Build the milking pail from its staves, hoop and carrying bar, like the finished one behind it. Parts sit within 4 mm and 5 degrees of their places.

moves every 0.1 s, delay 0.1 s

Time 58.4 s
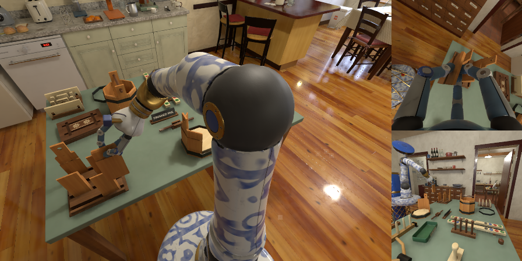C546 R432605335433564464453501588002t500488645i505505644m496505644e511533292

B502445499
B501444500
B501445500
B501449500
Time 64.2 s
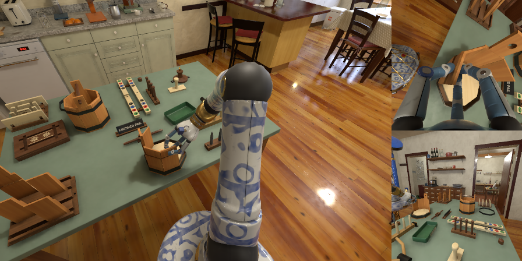C546 R471646366432565466456501590002t500488645i505505644m496505644e520550329

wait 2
Rt500519489i480487484m520486483
R500500500t500505498i495497497m505496497
Rt500499500i501500500m499500500
Rt500499500i501501500m499501500
Rt500499499i501500499m499501499
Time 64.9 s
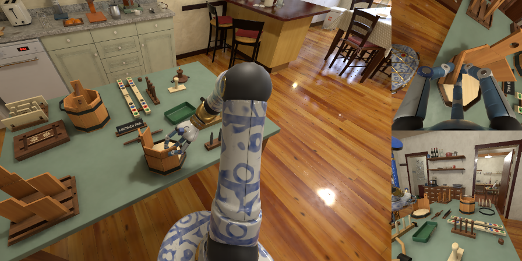C546 R471646366432565466456501590006t500485646i507506645m494506645e520550329

Rt500498499i501501499m499501499
Rt500493500i507503501m491504501
Rt500488501i511505502m487505502
Rt500492501i511504502
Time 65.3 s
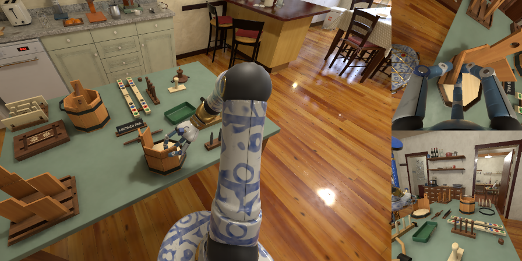C546 R471646366432565466456501590020t500478646i513509645m487510646e520550329

Rt500497501m492503501
Rt500501500i504501501m496501500
hold
R501498500t500498500i504502500m497501500
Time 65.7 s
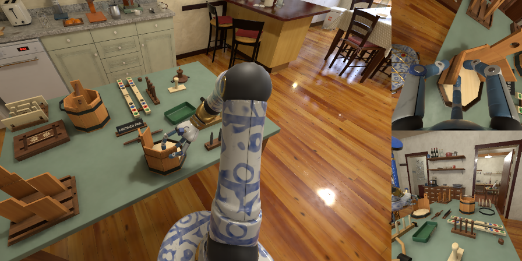C546 R471646366432565466456501590032t500475647i520512647m479512646e520550329

R504486501t500494500i506504500m494503500
R506473503
R507464504
R504462502
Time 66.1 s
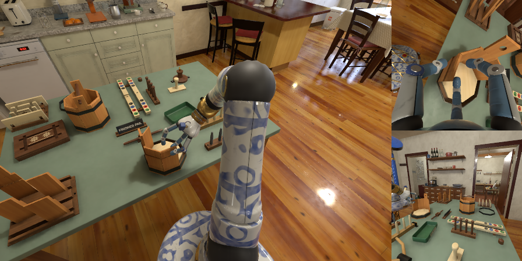C546 R473637367432565466456501590044t500470647i526515647m474515646e521546324

R491464495i501500500
R477469488
R464476482
R457481479500499500500
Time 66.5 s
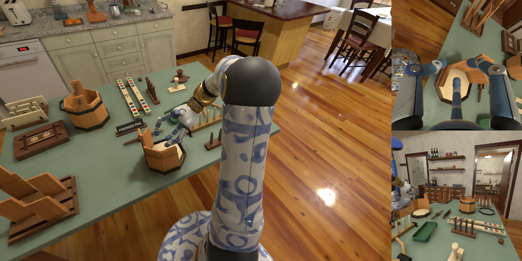C546 R464623363432565466456501590045t500469647i526515647m474515646e517541315

R454486477
R453489476500499501500
R453492475
R453494475
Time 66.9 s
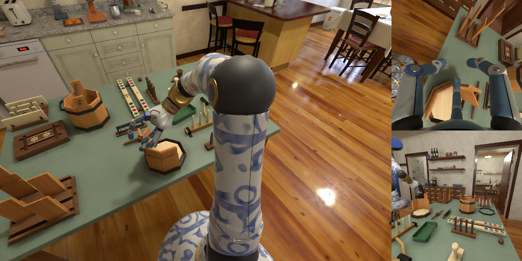C546 R444618353432565465455500589045t500469647i527515647m474515646e512538308

R452496475
R452497476500499500500
R452499476
R452500476
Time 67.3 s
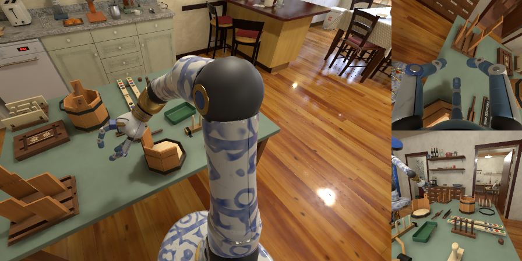C546 R423617342433565464453501589045t500469647i527515647m474515646e506537306

R453502476500500501500
R453504475
R452506476500499501500
R452507476
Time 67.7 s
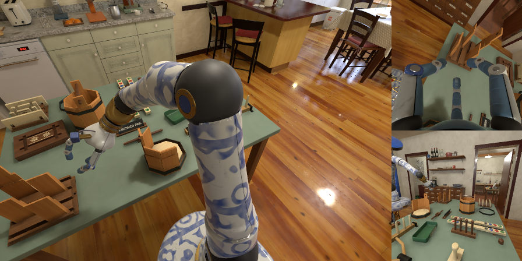C546 R403619332433565463452501588045t500469647i527515647m474515646e499539308

R453510476
R454513477
R455518478
R459523480
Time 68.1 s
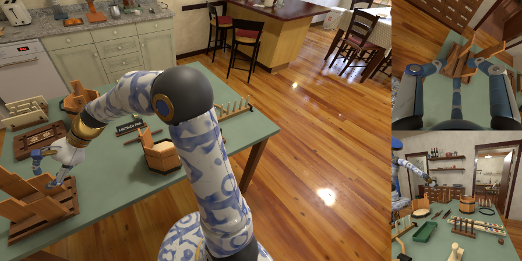C546 R383624322433564463452501588045t500469647i527515647m474515646e488544313

R471525485501500500500
R483524491
R493515497
R498506500500500501500
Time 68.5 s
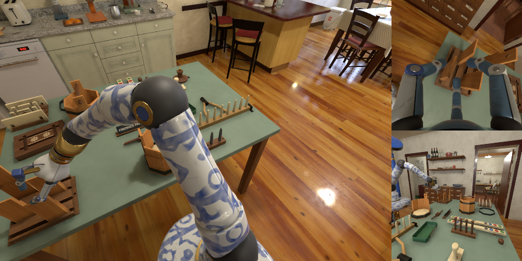C546 R374633317433565463452500588045t500469647i527515647m474515646e481550316

hold
hold
R499505500t500503500i498499500m502499500
R498511500t500505500i496498500m504498500
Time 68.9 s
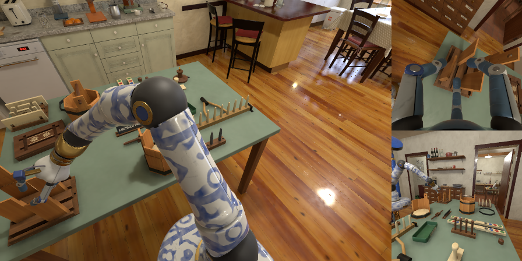C546 R374634317433564463452500588045t500470647i526515647m474515646e480551317

R496516499t500505500
R495519499t500505500i496498500m504498500
R495519498499500500500t500505500i496497500m504498500
R496518498t500505500i496497500m504498500
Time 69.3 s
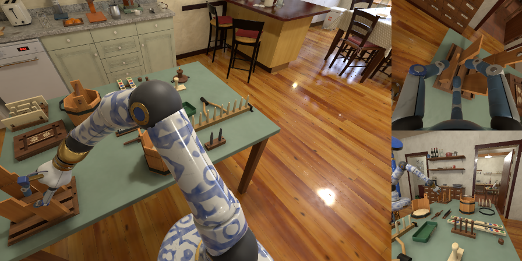C546 R372642316433564462452501588033t500477647i522513647m478513646e477555321

R498513498500500500500t500505500i496497500m504498500
R499508499t500505500i495498500m504498500
Rt500505500i495498500m504497500
R500501500t500505500i495498500m504497500
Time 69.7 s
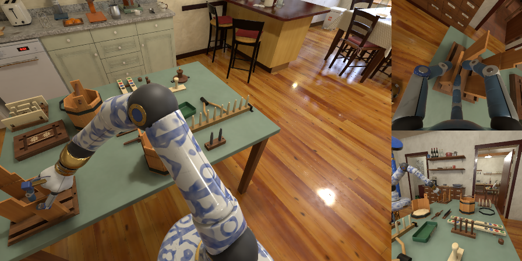C546 R371646316433564462452501588022t500483647i517510647m483510646e476557323

Rt500505500i495497500m504497500
Rt500505500i495497500m504498500
Rt500500499i495497500m504498500
Rt500499500i500499500m505497500
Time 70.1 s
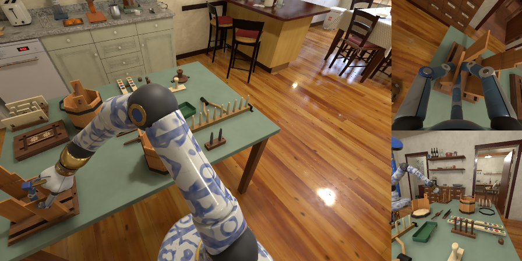C546 R371646316433564462452501588013t500486647i512508647m487508647e476557323

Ri501500499
Rm505497500
Rm503498499
Rt500513494i485491492m514491491
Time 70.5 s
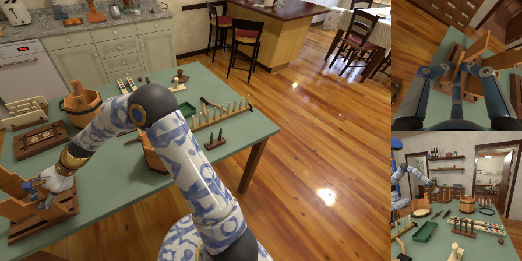C546 R371646316433564463452501588012t500484647i512508647m491506647e476557323

R500498500t500524486i472484480m525484479
R500491500t500530479i467480470m531480469
R500481500i471481472m528480472
R500471500t500528481m529481471
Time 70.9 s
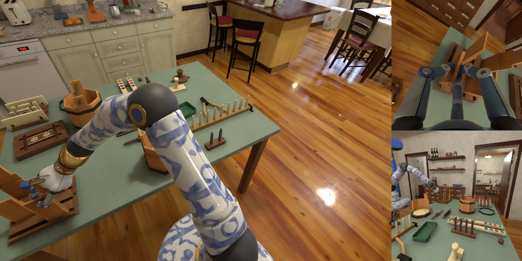C546 R371642316433564463452501588002t500488646i505505644m495505645e477555321

R500462500
R500454500500501500500
R502448502500503500500
R507447507500504500500
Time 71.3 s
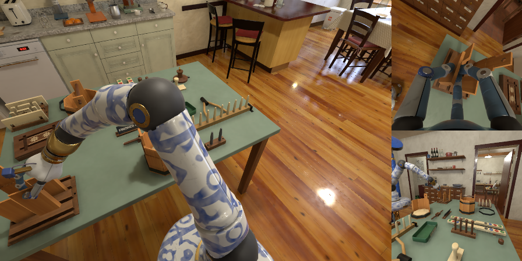C546 R371624316432564464454501589002t500488646i505505644m495505645e482547312

R513449513500505500500
R519454520500506500500
R525459525500507500500
R530465529500507500500
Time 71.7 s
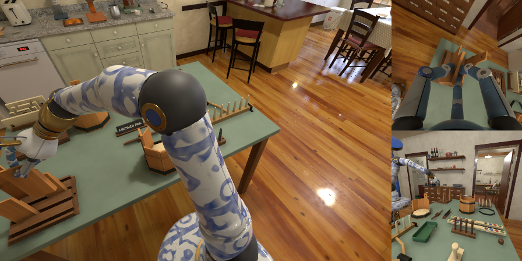C546 R379603324429564470462501592002t500488646i505505644m495505645e491540304

R532470532500508500500
R534475534500508500500
R536480535500508500500
R537484537500509500500
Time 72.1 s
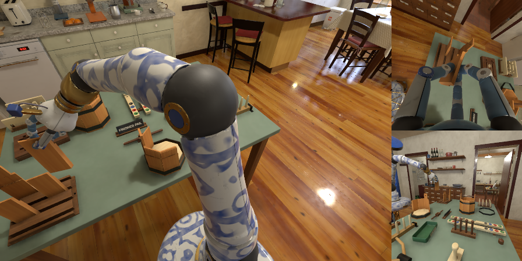C546 R394592339426564479473500596002t500488646i505505644m495505645e500536299

R537486537500509500500
R538489537500508500500
R539492538500508500500
R539494538500509500500
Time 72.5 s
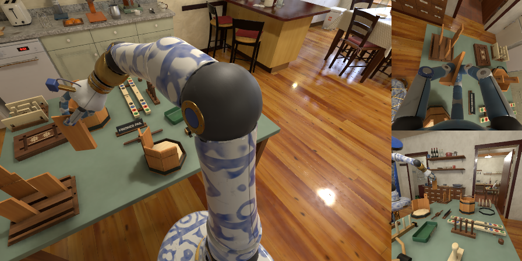C546 R410587355424564489485500599002t500488646i505505644m495505645e505534297

R539496538500509500500
R539499538500508500500
R539502538500508500500
R539504538500509499500
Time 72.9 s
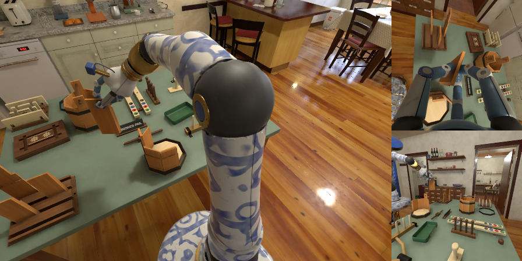C546 R427587371423563498498500600002t500488646i505505644m495505645e508534299

R539506537500509499500
R539508536500509500500
R539511536500509500500
R538514535500509500500
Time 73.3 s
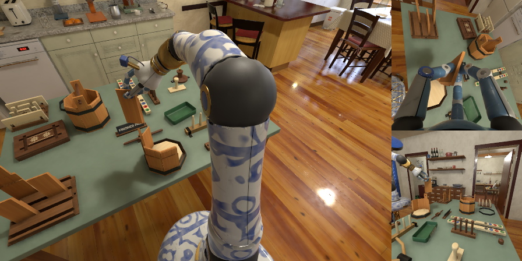C546 R442590385423564507510501600002t500488646i505505644m495505645e510535303

R538517535500508500500
R537521534501508500500
R536526531500509499500
R533531527500508499500
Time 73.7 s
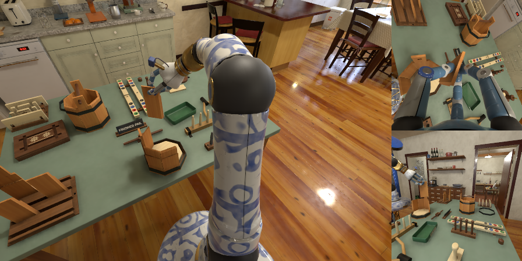C546 R460599402425564517523501597002t500488646i505505644m495505645e514539312

R530536524500507500500
R525543518500506500500
R518548511501504500500
R509551501501503499500
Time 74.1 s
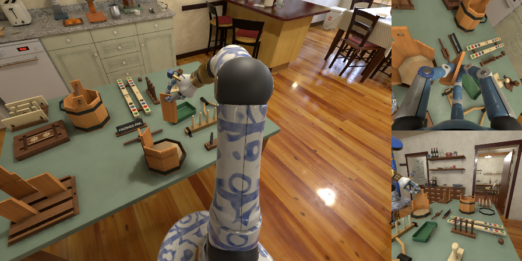C546 R471617410427564523531501595002t500488646i505505644m495505645e517544321

R503551493500502499500
R499543490
R498532491
R498517494
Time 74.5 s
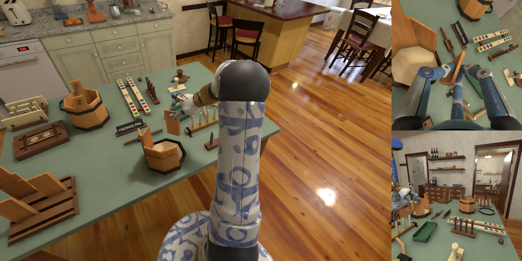C546 R471636407427564525532500595002t500488646i505505644m495505645e518548326

hold
hold
hold
hold
hold
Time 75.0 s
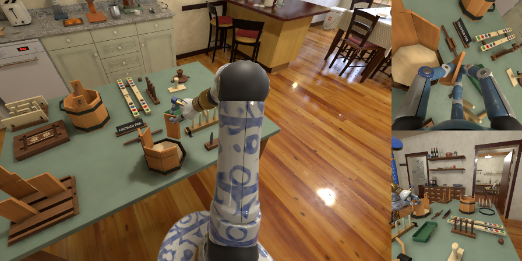C546 R471637406428564525532500595002t500488646i505505644m495505645e518548326

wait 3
R500499499
R499500497
R498501495
R498501494501499500500
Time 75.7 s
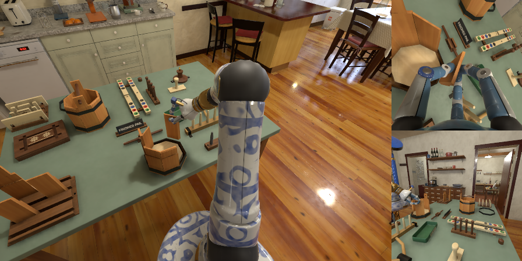C546 R471638405428564525532500595002t500488646i505505644m495505645e518547326

R498501494
R499501494
R499501494
R498500495
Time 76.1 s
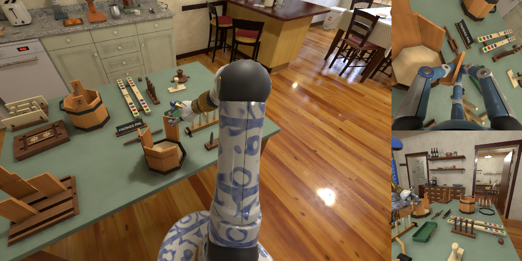C546 R470638403427564525532499595002t500488646i505505644m495505645e518546324

R498500496
R499502498
R500504499
R501505500
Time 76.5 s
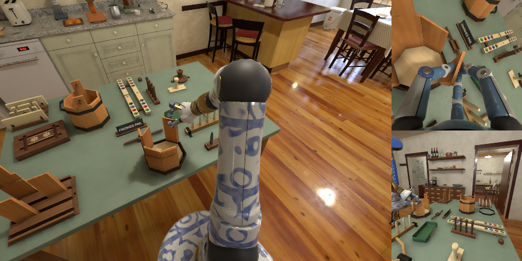C546 R470639402427564525532500595002t500488646i505505644m495505645e518546324

R501505500
R500505500
R500505500
R500506500
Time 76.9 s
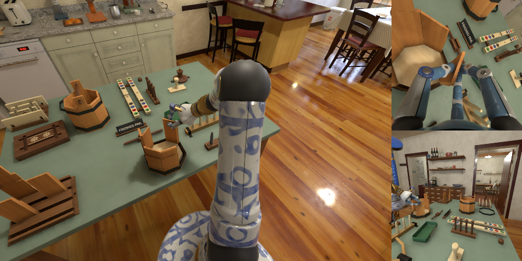C546 R470641402427564525532500595002t500488646i505505644m495505645e518547326

R500506500
R500505500
R500505500
R500505500
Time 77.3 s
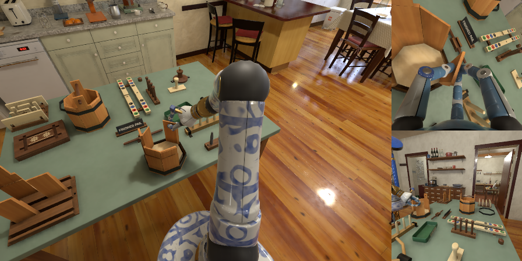C546 R470644402427564524532500595002t500488646i505505644m495505645e518548327

R500505500
R500506499
R500505499
hold
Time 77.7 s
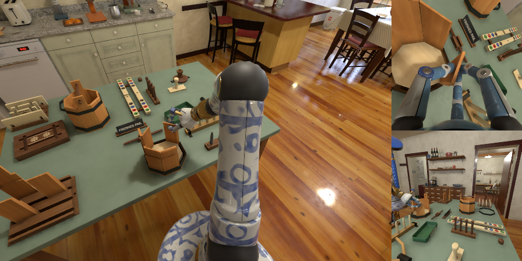C546 R470646402427564525532500595002t500488646i505505644m496505644e518549328

hold
R500501501t500522487i477485481m523484480
R500500501t500508497i491494495m509494495
R500500500t500499500i501500500m499500500
Rt500499500i501501500m499501500
Rt500499499i501501499m499501499
Rt500499499i501501499m499501499
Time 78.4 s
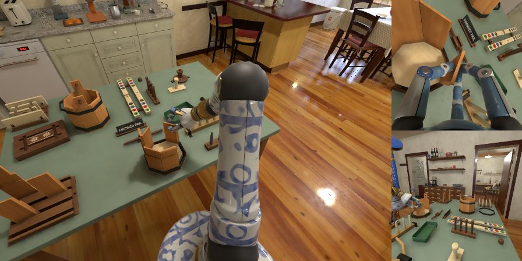C546 R470646402427564525532500595007t500485646i507507644m493507645e518549328

Rt500495499i505502500m494503500
Rt500489500i511505502m488505501
Ri511504502m488505501
Rt500496501i509503502m491503501
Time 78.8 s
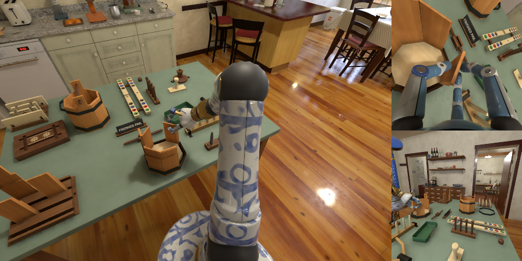C546 R470646402427564525532500595026t500476646i516511645m484511645e518549328

Rm495501501
R503491499t500496501i507504501m493503501
R506477498t500494500i507504500m493503500
R507465497m495503500
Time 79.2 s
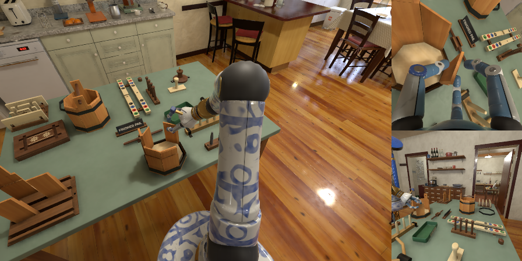C546 R471642401427564525532499595040t500472647i524514647m476514646e518547325

R506459496i503501500
R496461491500498500500
R482465484499496500500
R468471479499493500500
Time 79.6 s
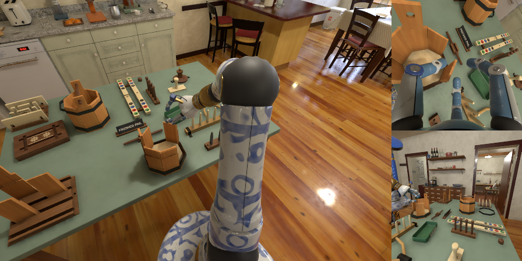C546 R469625397427564523529500596045t500469647i526515646m474515646e517541315

R459477476500491500500
R455483475500490500500
R454487475500489501500
R453490475500488501500
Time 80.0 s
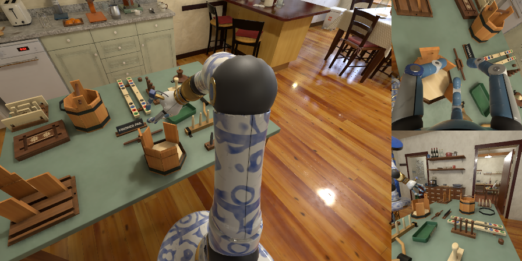C546 R450617387424564512515500599045t500469647i527515646m474515646e512538309

R453492474500488500500
R452494474500488500500
R452496474499488501500
R452498475499489501500
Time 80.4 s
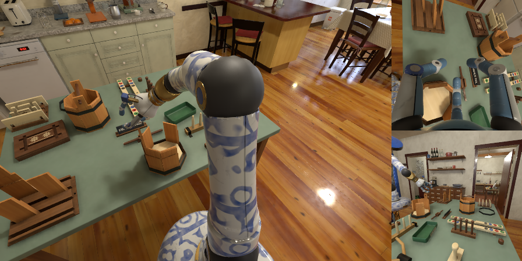C546 R429615375424564498498500600045t500469647i527515646m474515646e507538310

R452498475500489500500
R452500475500488500500
R452502475500488501500
R451504475500489501500
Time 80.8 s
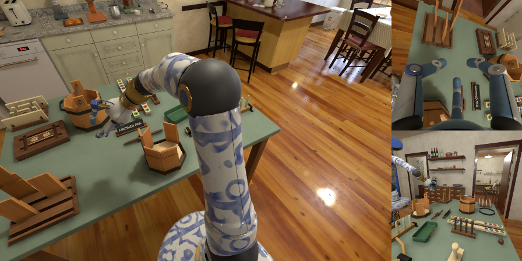C546 R408615364425564485480500598045t500469647i527515646m474515646e500542314

R451504475500489500500
R452506475500489500500
R452508475500489501500
R452511475500489501500
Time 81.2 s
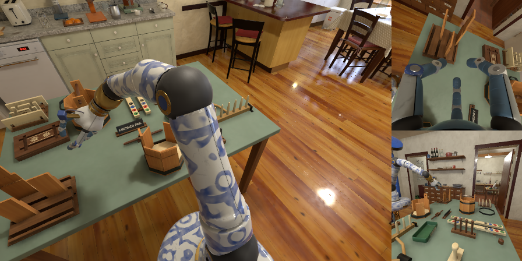C546 R387617353429565473464501593045t500469647i527515646m474515646e488548319

R453513475500490500500
R455518477500492500500
R457523478500494501500
R466526482500497501500
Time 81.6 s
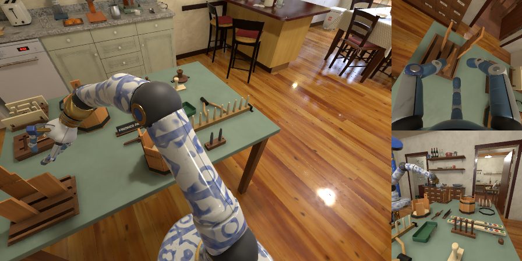C546 R368625342433565463452501588045t500469647i527515646m474515646e474559323

R479527489
R490520495
hold
R500501500
